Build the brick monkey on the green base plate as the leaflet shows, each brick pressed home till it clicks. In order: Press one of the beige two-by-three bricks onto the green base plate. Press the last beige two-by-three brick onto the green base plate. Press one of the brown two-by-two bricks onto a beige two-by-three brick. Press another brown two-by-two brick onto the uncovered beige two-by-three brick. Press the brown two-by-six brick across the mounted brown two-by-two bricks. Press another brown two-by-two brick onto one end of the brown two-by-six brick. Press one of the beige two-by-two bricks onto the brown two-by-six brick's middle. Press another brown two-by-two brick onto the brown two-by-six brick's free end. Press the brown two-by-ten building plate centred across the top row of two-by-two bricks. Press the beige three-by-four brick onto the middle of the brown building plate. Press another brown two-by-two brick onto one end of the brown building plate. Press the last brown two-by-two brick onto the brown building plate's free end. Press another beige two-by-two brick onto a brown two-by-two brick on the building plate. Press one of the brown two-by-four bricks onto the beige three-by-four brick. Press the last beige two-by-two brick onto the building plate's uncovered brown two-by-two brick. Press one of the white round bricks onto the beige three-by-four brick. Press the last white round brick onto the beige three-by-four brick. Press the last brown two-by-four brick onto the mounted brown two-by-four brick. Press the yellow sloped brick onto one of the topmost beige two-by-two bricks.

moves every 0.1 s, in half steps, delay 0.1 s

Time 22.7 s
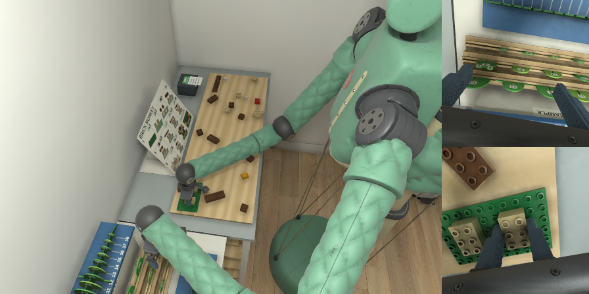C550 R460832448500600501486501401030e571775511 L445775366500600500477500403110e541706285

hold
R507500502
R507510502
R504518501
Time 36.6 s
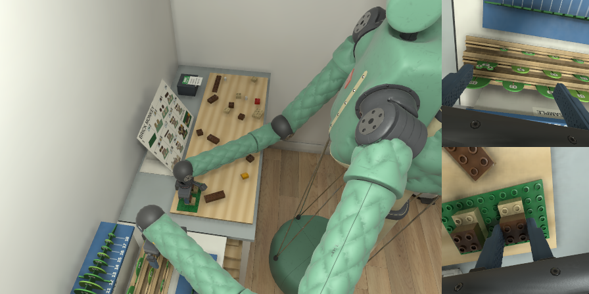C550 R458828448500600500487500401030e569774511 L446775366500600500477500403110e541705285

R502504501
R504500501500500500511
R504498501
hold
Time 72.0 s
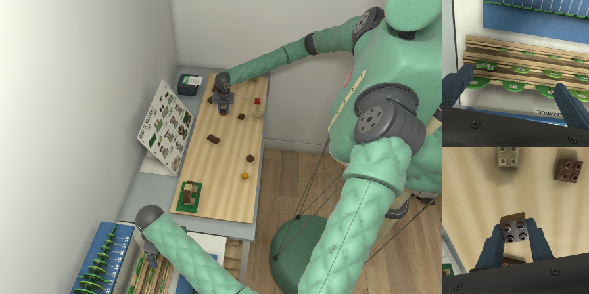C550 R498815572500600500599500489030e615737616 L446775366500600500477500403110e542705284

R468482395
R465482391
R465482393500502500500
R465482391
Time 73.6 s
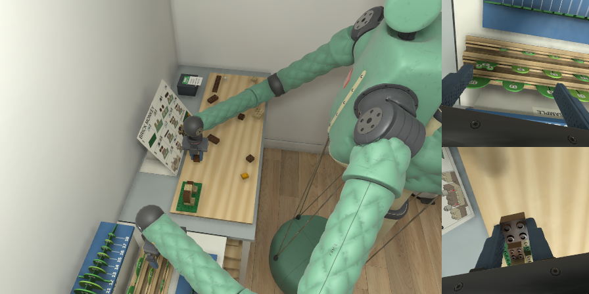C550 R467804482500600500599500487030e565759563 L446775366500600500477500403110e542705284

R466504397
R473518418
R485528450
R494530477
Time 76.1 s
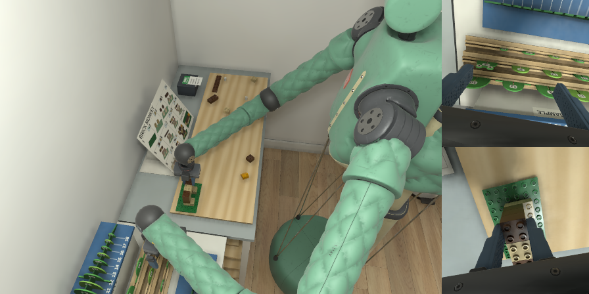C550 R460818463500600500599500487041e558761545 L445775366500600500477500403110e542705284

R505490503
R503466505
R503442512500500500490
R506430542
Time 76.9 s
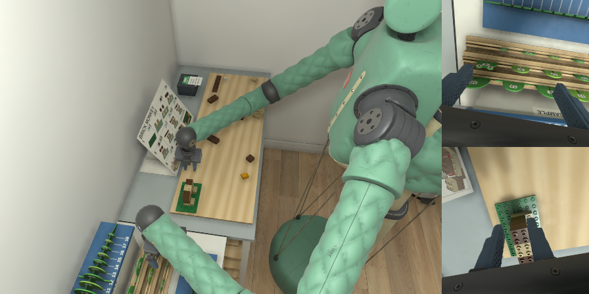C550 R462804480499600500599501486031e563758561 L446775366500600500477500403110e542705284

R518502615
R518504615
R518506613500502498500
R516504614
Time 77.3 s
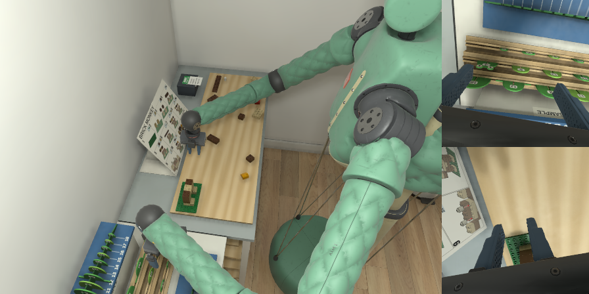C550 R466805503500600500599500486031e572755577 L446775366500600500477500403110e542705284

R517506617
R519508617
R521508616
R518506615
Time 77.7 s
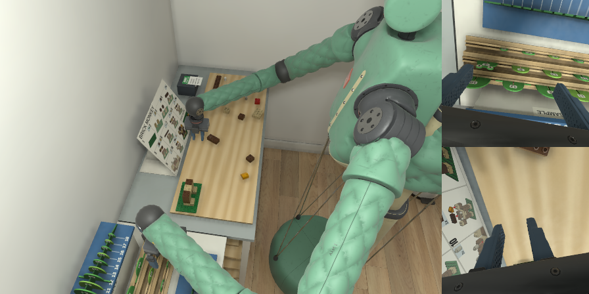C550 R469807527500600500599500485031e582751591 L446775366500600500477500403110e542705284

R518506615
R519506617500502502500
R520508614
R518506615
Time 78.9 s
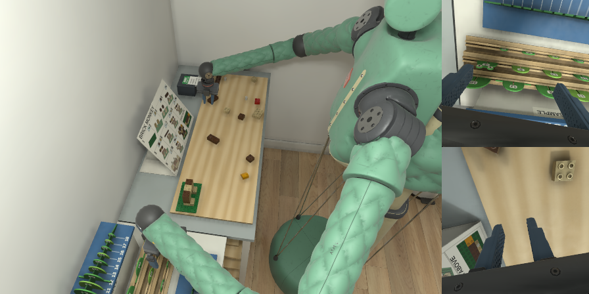C550 R480812599500600500599500484031e605734617 L446775366500600500477500403110e542705284

R518506615
R518506615
R518506615
R518508615
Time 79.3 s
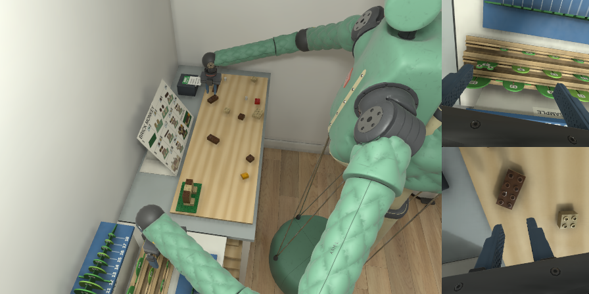C550 R484814622500600500599500483031e608729621 L446775366500600500477500403110e542705284

R518506615
R518506613
R520508613502502500500
R517520601
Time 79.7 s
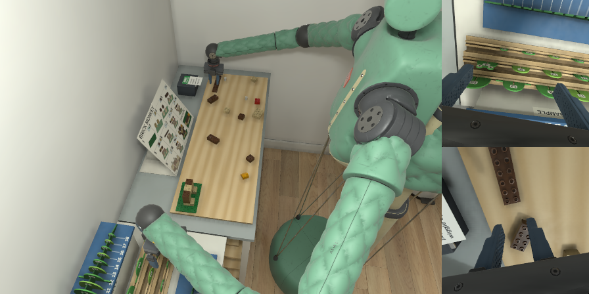C550 R487817646500600499599500483031e607726623 L446775366500600500477500403110e542705284

R514534589
R510544557
R507542527
R501526504
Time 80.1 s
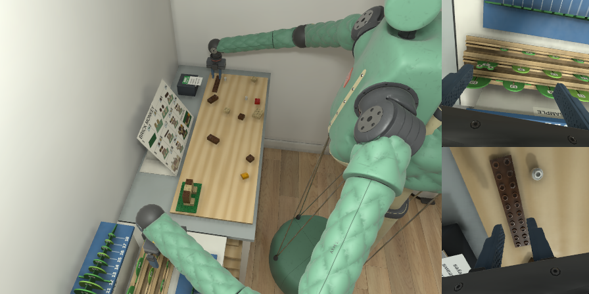C550 R490825662500600500598500482031e602728620 L446775366500600500477500403110e542705284

R502508500
hold
hold
hold
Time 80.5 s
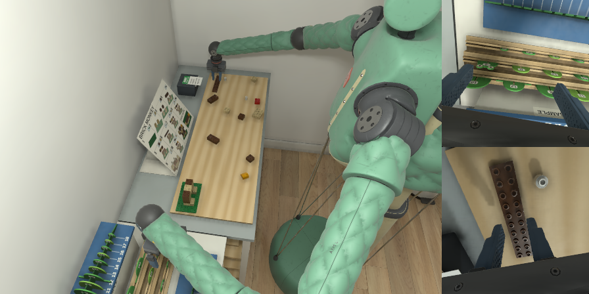C550 R490827663500600500598500482031e602729620 L446775366500600500477500403110e542705284

hold
R503508514
R506518525
R505530521
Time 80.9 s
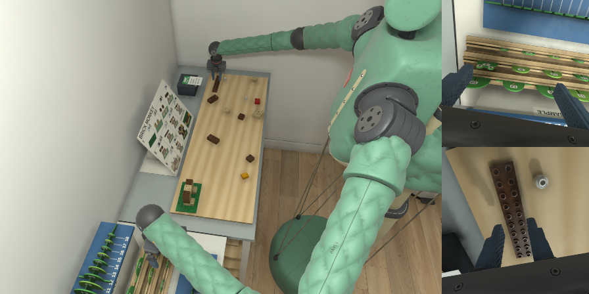C550 R490828665500600500598500482031e600729619 L446775366500600500477500403110e542705284

R504532507
R504522499
hold
hold
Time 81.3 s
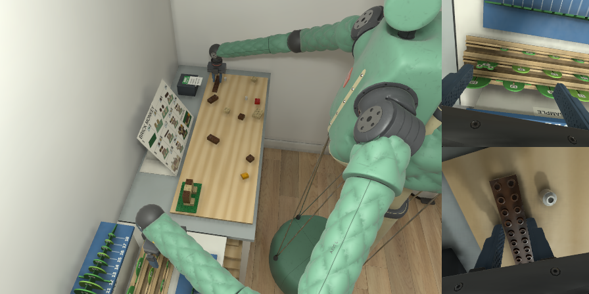C550 R490834667500600500598500482031e597731617 L446775366500600500477500403110e542705284

R502496500500500500468
hold
hold
hold
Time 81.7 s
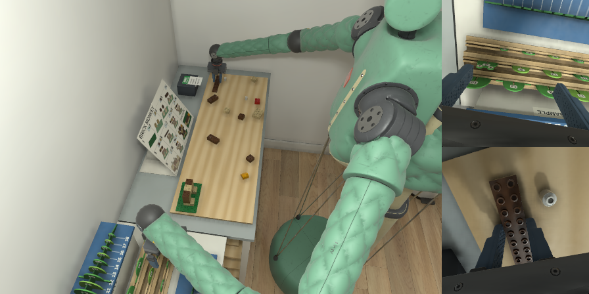C550 R490834667500600500598500482025e597731616 L446775366500600500477500403110e542705284

R501492498
R501470489
R501446477
R499440445
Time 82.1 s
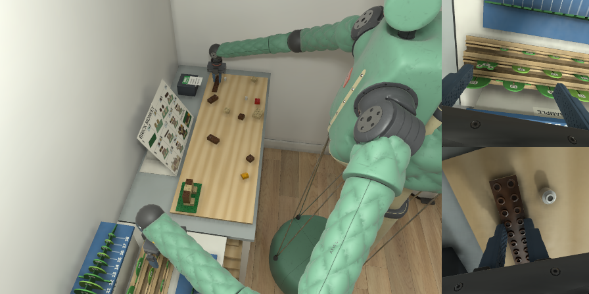C550 R490831665500600500598500482025e600729619 L446775366500600500477500403110e542705284

R494450409
R491468389
R489480383
R487486384498498500500
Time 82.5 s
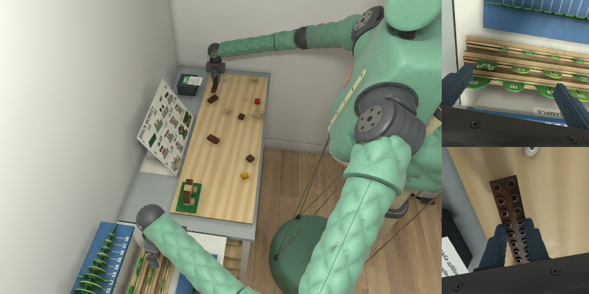C550 R488822647500600501598500482025e608729621 L446774366500600500477500403110e542705284

R488488379
R489486381
R491486381
R491486381
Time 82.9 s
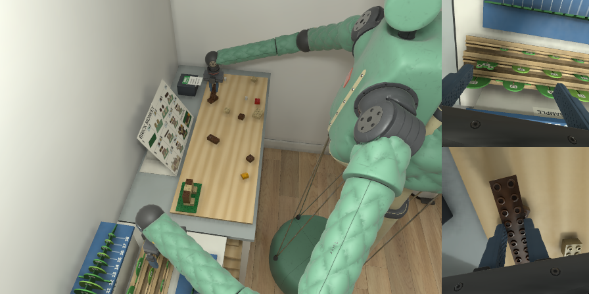C550 R485820622500600500599500483025e609733618 L446775366500600500477500403110e542705284

R490486387
R490486385
R489488381500498500500
R489488383
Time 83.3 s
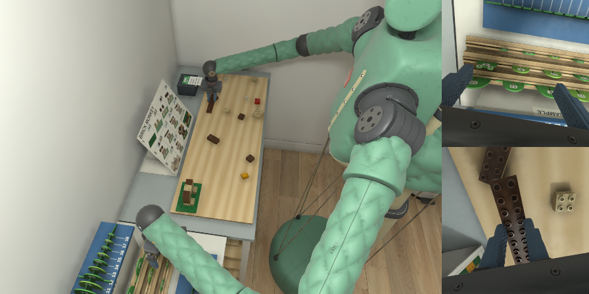C550 R483817597500600500599500483025e606738614 L446775366500600500477500403110e542705284

R488486386
R489486381
R492486385
R492486386
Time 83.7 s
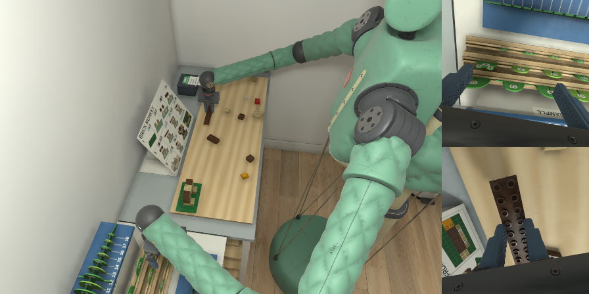C550 R480815573500600501599500484025e600743607 L446775366500600500477500403110e542705284

R489486383498498500500
R489488383
R490488387
R490486385
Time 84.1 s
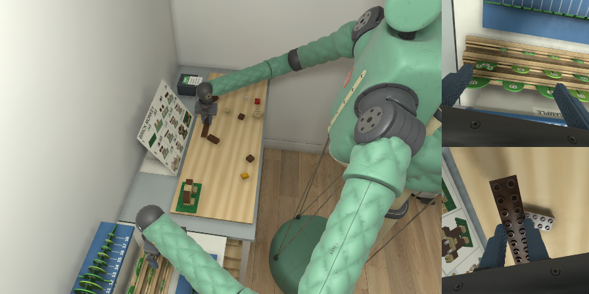C550 R477813549500600500599500485025e593750598 L446775366500600500477500403110e542705284

R490486385
R490486385
R491486383500498500500
R492486386
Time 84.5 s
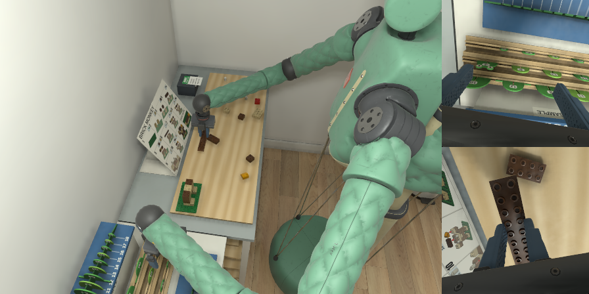C550 R475810524500600500599500485025e583755586 L446775366500600500477500403110e542705284

R490486385
R490486385
R490486387
R492488385
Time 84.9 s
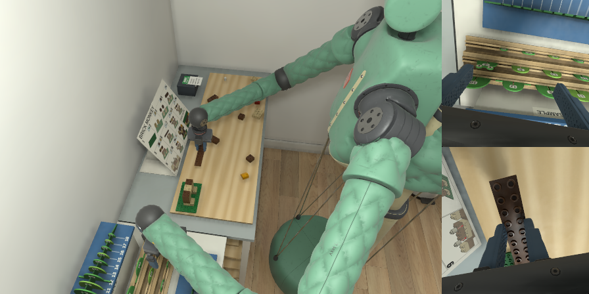C550 R472808500500600500599500485025e574759572 L446775366500600500477500403110e542705284

R490488385498498500500
R490490385
R489492383
R492496386
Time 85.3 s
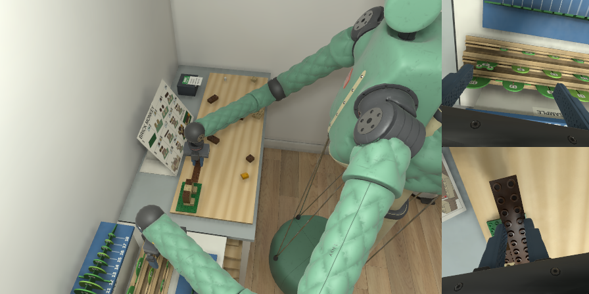C550 R469806476500600500599500486025e564762556 L446775366500600500477500403110e542705284

R492502395
R495510423
R497516447
R499516478
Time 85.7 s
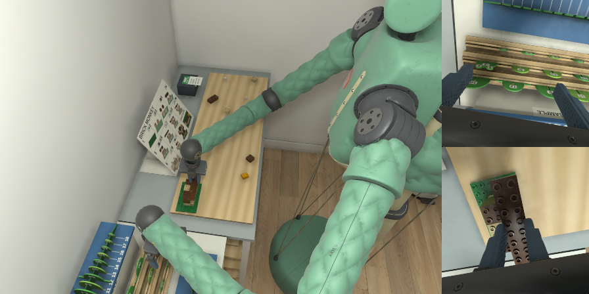C550 R467808456500600500599500486025e559763543 L446775366500600500477500403110e542705284

R501514496
hold
hold
hold
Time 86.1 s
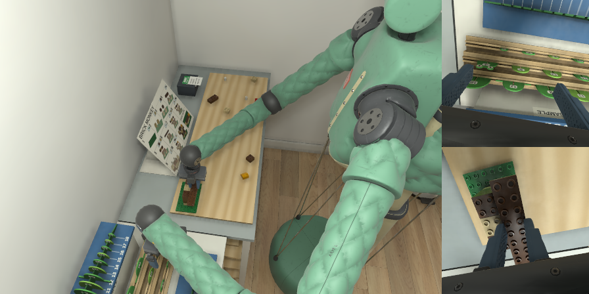C550 R467811454500600499599500486025e559763542 L446775366500600500477500403110e542705284

hold
R484498502
R467498506
R461498508
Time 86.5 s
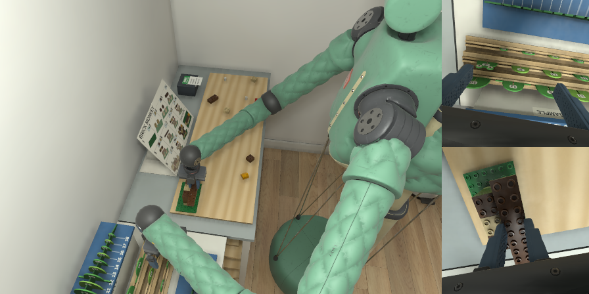C550 R464811454500600500599500486025e557762540 L446775366500600500477500403110e542705284

R467498506
R481498505500498502500
hold
R502498501
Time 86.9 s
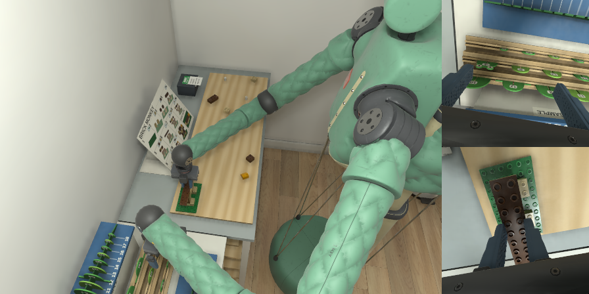C550 R458812455500600500599500487025e554760539 L446775366500600500477500403110e542705284

hold
R502502500
R502508501
R502524501
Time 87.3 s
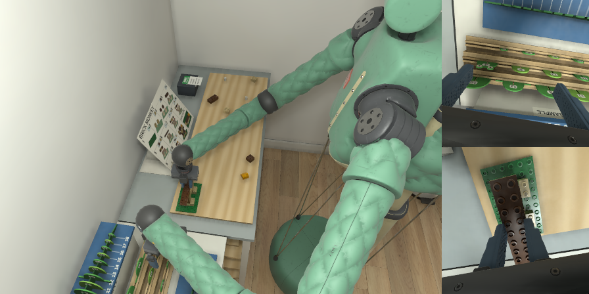C550 R458812455500600500599500487025e554761539 L446775366500600500477500403110e542705284

R502536501
R503538503
R503538503
hold
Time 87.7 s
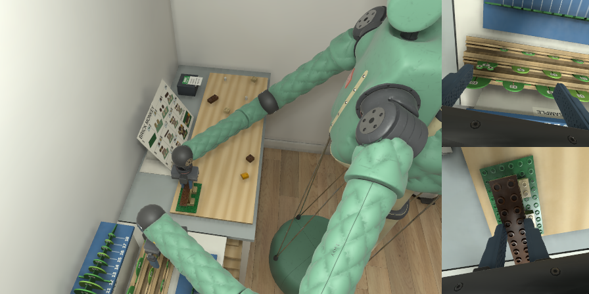C550 R458812455499600500599501487025e554760538 L446774366500600500477500403110e541705285

hold
R502528501
R502516501
R502508501
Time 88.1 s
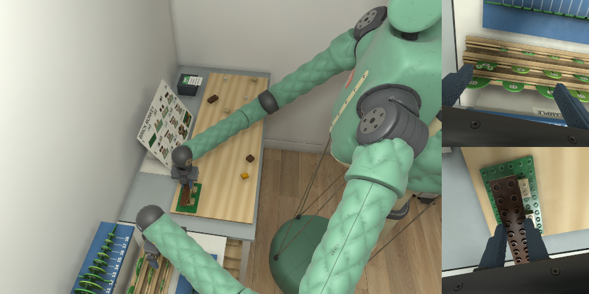C550 R458812455500600500599500487025e554760538 L446775366500600500477500403110e541706285

R502502501
R505500503
R508500506
hold
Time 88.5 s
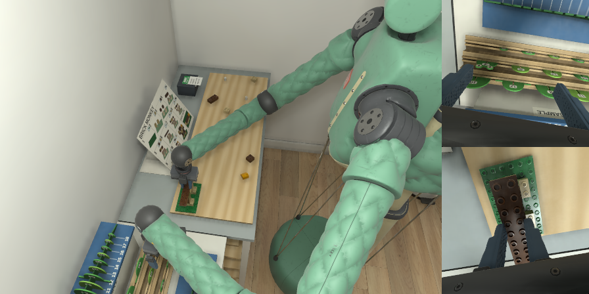C550 R458812455500600500599500487025e554761539 L445775366500600500477500403110e542705285

R505504505
R505518503
R503534503
R503536503
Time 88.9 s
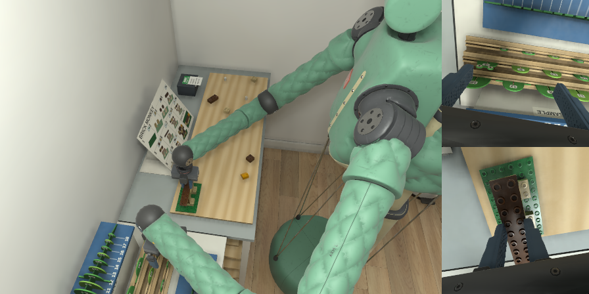C550 R458813455499600500599501487025e555761539 L446774366500600500477500403110e542705284

hold
hold
hold
L515508519504498516500
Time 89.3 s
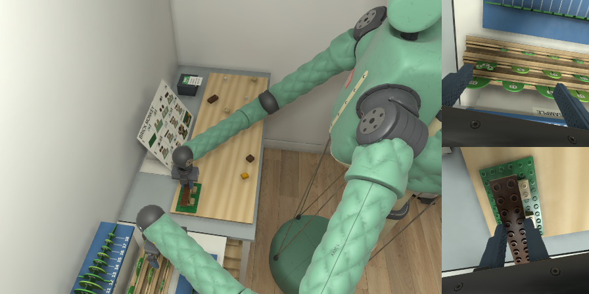C550 R458813455499600500599501487025e554761539 L446775366500600500477500403110e541705285

R505530503 L531518540507498529500
L549528556509498535500
L557532564507496535500
L563536569507496535500
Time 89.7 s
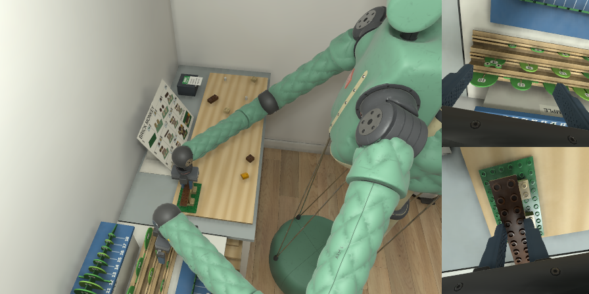C550 R458814455500600500599500487025e554761538 L453780374481598504478500402110e549706281

L563536571509496535500
L565538570509496535500
L565538570507496535500
L563536571505498538500
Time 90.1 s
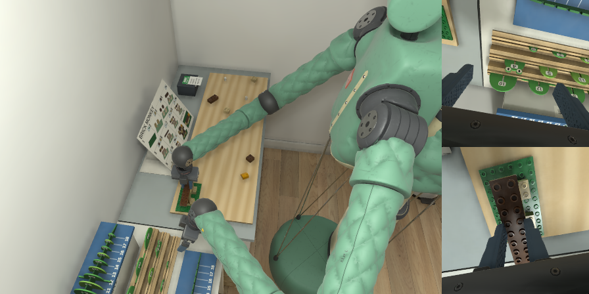C550 R458814455500600500599500487025e554761538 L466788388457590509482500402110e557714281

L561534571505498538500e543570522
L556532575507496535500
L550530584507496535500
L537526590505496536500
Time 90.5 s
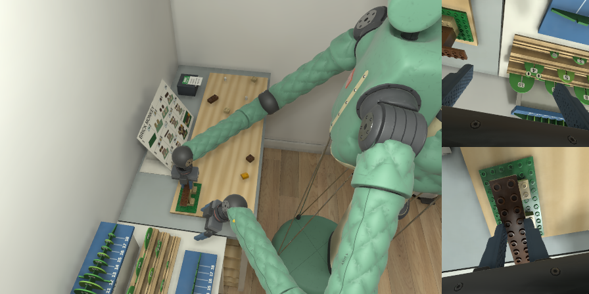C550 R458814455500600500599500487025e554760538 L478795403435575511484501401110e567731288

L526522597505496538500e544610576
L515516601505496538500e536606586
L507514603504498534500e529600592
L507516603501498522500e515588593
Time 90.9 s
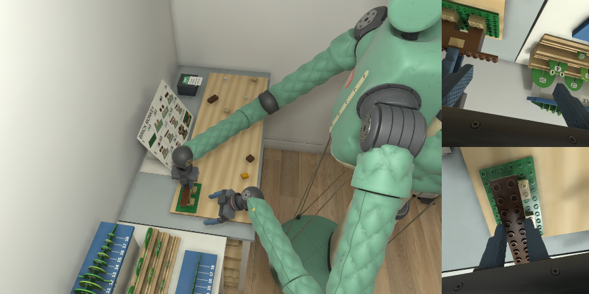C550 R458814455500600500599500487025e554760538 L483800424418556512486501401110e576754305

L505522604e501576595
L493526597e487560590
L478534592e477554590
L456540571e469538576
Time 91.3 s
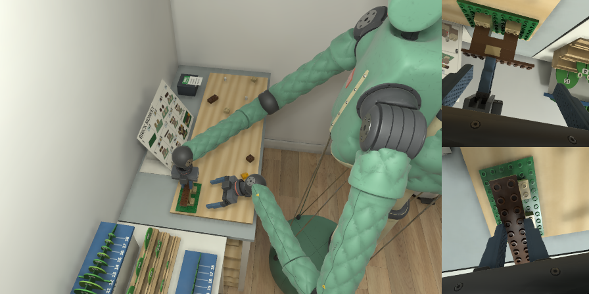C550 R458814455500600500599500487025e554760538 L483806444414550511487500401110e574768324

L440544548e466524560
L440538525e467512541
L455526511
L478512503
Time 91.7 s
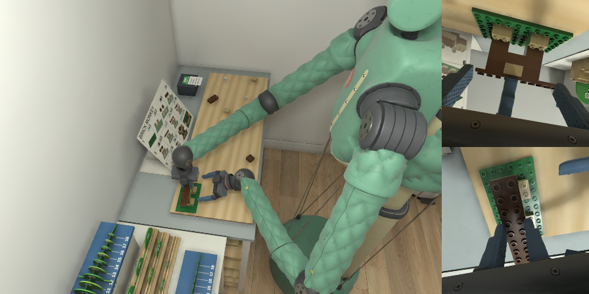C550 R458814455500600500599500487025e554760538 L471814453414550511487500401110e569771334

hold
hold
hold
hold
hold
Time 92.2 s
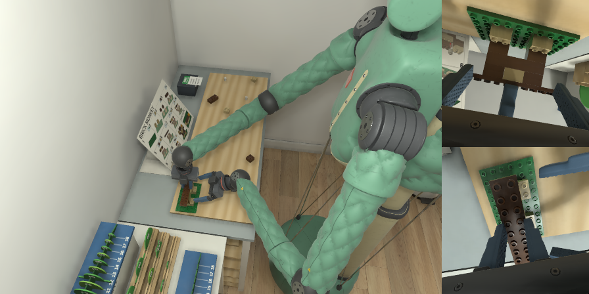C550 R458814455500600500599500487025e554760538 L469815454414550511487500401110e568771334

L500498502
L501498504
hold
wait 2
R505526503 L483508504
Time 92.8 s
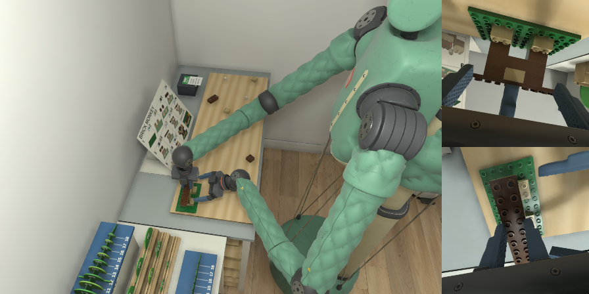C550 R458814455500600500599500487025e554760538 L469815454414550511487500401110e568771335

R502522501 L465520507
R502516501 L458524506
R502512501 L464520505e475500516
R502508501 L472514505e477498514
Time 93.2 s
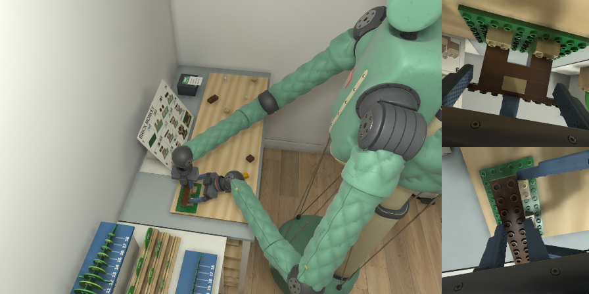C550 R458814455500600500599500487025e554761538 L461820455414550511487500401110e565772338

R502504501 L481508505
L493504504
R504504501
hold
